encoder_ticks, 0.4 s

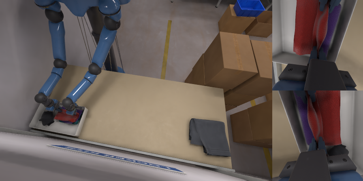R joints 0 35 63 10 -93 -90, 659 -181 80, 9 17 -98, 100 0 9, 11. L joints -22 46 44 7 -81 -69, 659 -50 80, 9 -17 -98, -100 0 -9, 10. Torso joints 700. Base. Camera 848 526 1186, -41 -7 -91, -18 98 0
2053,2450,2767,2163,987,1024,11,1797,2567,2552,2132,1124,1266,10,700,0,0,2048

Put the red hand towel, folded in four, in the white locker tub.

2053,2457,2755,2161,962,1028,24,1797,2577,2533,2142,1104,1268,26,700,0,0,2048
